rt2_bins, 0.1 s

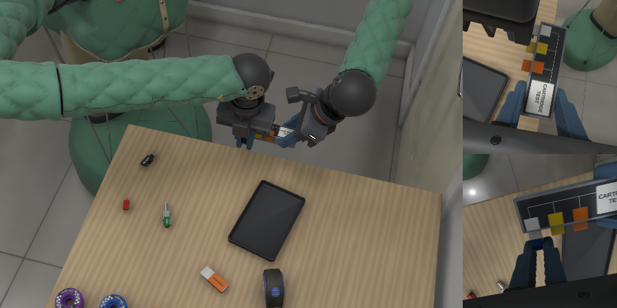R 690 -98 121, 0 1 -100, 82 57 1, 11. L 731 -17 123, -45 -30 -84, -57 82 0, 35. Camera 1247 -605 1168, -43 37 -82, 63 78 1

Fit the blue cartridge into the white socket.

0 127 129 127 128 128 128 254 128 128 128 127 129 129 196
